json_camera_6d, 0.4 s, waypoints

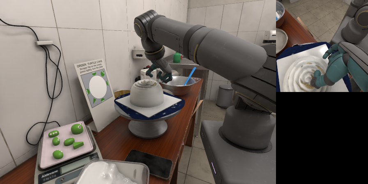R 72 -48 565, -30 59 75, 91 40 5, 23, tips 13 15 91, 14 64 92, 5 38 52. Base. Camera 1182, -3 -93 -35
{"arm": {"position": [0.072, -0.048, 0.565], "rotation": [0.278, -0.701, 0.657, 0.913, 0.405, 0.046], "gripper": 0.023, "thumb": [0.013, 0.015, 0.091], "index": [0.014, 0.064, 0.092], "middle": [0.005, 0.038, 0.052]}, "base": [0.000, 0.000, 0.000]}

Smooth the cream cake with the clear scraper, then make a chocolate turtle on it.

{"arm": {"position": [0.065, -0.059, 0.588], "rotation": [-0.327, -0.621, 0.712, 0.837, 0.160, 0.524], "gripper": 0.008, "thumb": [0.013, 0.023, 0.089], "index": [0.014, 0.057, 0.089], "middle": [0.005, 0.038, 0.052]}, "base": [0.000, 0.000, 0.000]}
